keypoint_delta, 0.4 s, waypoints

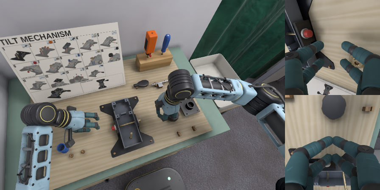R 149 579 237, 0 100 0, 34 0 -94, 0, tips 19 -6 130, 19 7 130, -19 5 131, -19 -8 131. L -141 623 192, 47 87 16, -86 49 -11, 29, tips 19 23 131, 19 -22 131, -19 -23 131, -19 23 131. Base. Camera 692, 9 87 48, 99 -11 0

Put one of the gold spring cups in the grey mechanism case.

R500500500498500504501500495t500501499i500496499m500497498r500503498 L475497521534489447505493515t500500500i500500500m500500500r500500500 B500500500
